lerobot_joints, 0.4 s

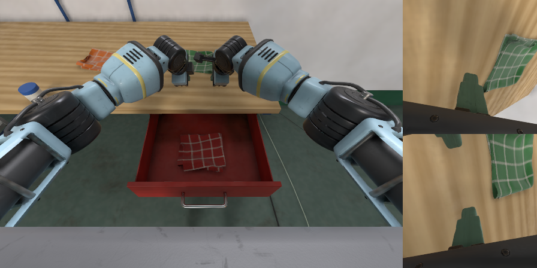R joints 104 6 -77 48 55 -55 -49, 765 -50 856, 57 17 -80, 81 2 59, 0. L joints 102 6 -71 48 51 -58 -50, 765 57 855, 57 -15 -81, 81 -1 58, 0. Torso joints 384. Base. Head 0 55. Camera 193 0 1276, 57 0 -82, 0 -100 0
{"right_j1.pos": 104.2, "right_j2.pos": 6.4, "right_j3.pos": -76.7, "right_j4.pos": 47.8, "right_j5.pos": 54.9, "right_j6.pos": -55.5, "right_j7.pos": -49.3, "right_grip.pos": 0, "left_j1.pos": 102.1, "left_j2.pos": 6.4, "left_j3.pos": -71.4, "left_j4.pos": 48.2, "left_j5.pos": 50.6, "left_j6.pos": -58.2, "left_j7.pos": -50.3, "left_grip.pos": 0, "t1.pos": 383.9, "forward.pos": 0.0, "left.pos": 0.0, "turn_left.pos": 0.0, "pan.pos": 0.0, "tilt.pos": 55.0}

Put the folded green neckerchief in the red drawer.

{"right_j1.pos": 104.2, "right_j2.pos": 6.5, "right_j3.pos": -76.7, "right_j4.pos": 47.9, "right_j5.pos": 54.8, "right_j6.pos": -55.5, "right_j7.pos": -49.2, "right_grip.pos": 0, "left_j1.pos": 102.1, "left_j2.pos": 6.5, "left_j3.pos": -71.4, "left_j4.pos": 48.4, "left_j5.pos": 50.5, "left_j6.pos": -58.2, "left_j7.pos": -50.2, "left_grip.pos": 0, "t1.pos": 383.9, "forward.pos": 66.1, "left.pos": 11.5, "turn_left.pos": -0.1, "pan.pos": 0.0, "tilt.pos": 55.0}
